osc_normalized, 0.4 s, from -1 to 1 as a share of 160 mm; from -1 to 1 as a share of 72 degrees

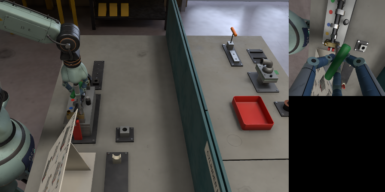R 308 44 249, -2 4 -100, 95 -30 -3, 4, tips 0 -12 146, 9 6 146, -5 4 146. Base. Camera 497 -758 977, 6 73 -68, 100 -6 3

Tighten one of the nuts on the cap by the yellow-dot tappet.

[-0.013, 0.004, 0.002, -0.001, 0.001, -0.698, 1.00, 0.000, 0.000, 0.000, 0.000, 0.000, 0.000, 0.000, 0.000, 0.000, 0.000, 0.000, 0.000]
